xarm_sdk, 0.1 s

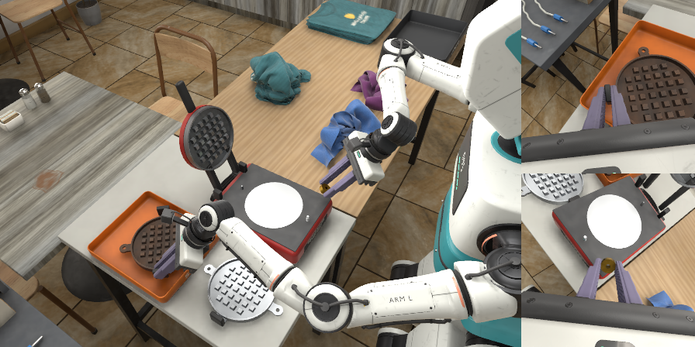R 425 -21 928, 53 13 -84, 53 -83 20, 28. L 754 318 857, 57 29 -77, 47 -88 1, 12. Base. Camera 298 689 1770, 27 -61 -74, -93 -37 -4
right.set_servo_cartesian([424.6, -21.4, 928.0, 166.5, -30.2, 39.5])
right.set_gripper_position(187)
left.set_servo_cartesian([753.7, 318.2, 856.8, 179.4, -39.6, 28.5])
left.set_gripper_position(77)
base.move(0.0, 0.0, 0.0)

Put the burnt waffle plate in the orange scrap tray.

right.set_servo_cartesian([423.9, -21.3, 928.4, 166.4, -30.2, 39.5])
right.set_gripper_position(1)
left.set_servo_cartesian([752.7, 318.4, 843.8, 178.2, -39.8, 29.1])
left.set_gripper_position(0)
base.move(-0.1, 0.0, 0.0)
